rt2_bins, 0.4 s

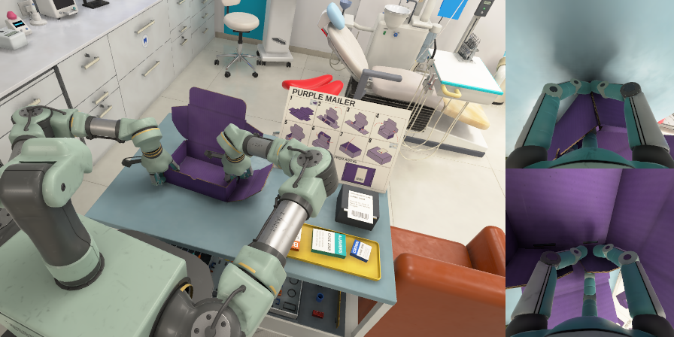R 604 -20 43, 37 6 -93, 88 -36 33, 13, tips 0 -13 147, 13 7 147, -13 7 147. L 496 206 20, 22 0 -98, 41 91 9, 3, tips 0 9 141, 4 -2 139, -13 -7 140. Base. Camera -110 -294 809, 69 21 -69, 37 -92 9

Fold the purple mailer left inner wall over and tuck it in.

0 128 128 128 128 128 128 255 128 133 128 123 125 128 130 127 128 128 128 128 128 128 128 252 128 128 128 128 128 128 128 128 128 128 128 128
